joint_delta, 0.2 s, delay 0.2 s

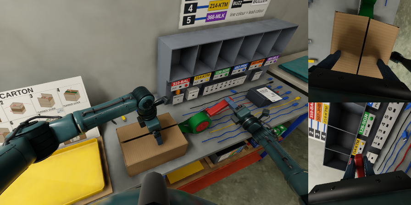R joints 24 30 -17 49 -22 35 111, 643 -358 153, 94 35 2, 20 -49 -85, 24. L joints 57 14 -74 78 58 -78 -9, 491 -2 125, 8 -18 -98, -93 -37 -1, 109. Torso joints 488. Base. Head 0 44. Camera 108 0 660, 72 0 -69, 0 -100 0

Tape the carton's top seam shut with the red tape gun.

R498493491491491505490477 L494497501487506513486463 T499 B500500500
